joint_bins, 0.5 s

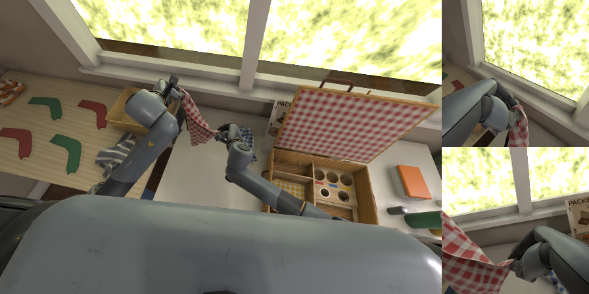R joints 7 21 -59 97 -34 -47 126, 500 51 985, 33 64 -70, 89 -46 0, 0, tips 17 43 122, 24 54 124, 6 49 122, -14 42 56. L joints -4 31 -24 134 -8 -72 100, 528 188 1167, 49 -47 -73, -69 -72 0, 0, tips 17 -49 120, 24 -58 125, 6 -49 122, -14 -43 56. Torso joints 868. Base. Head 6 63. Camera 113 7 1603, 45 5 -89, 10 -99 0

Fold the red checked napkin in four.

136 149 121 161 163 104 84 0 128 128 128 128 128 128 128 128 128 128 128 128 121 159 142 135 176 147 82 0 128 128 128 128 128 128 128 128 128 128 128 128 128 128 128 128 128 128
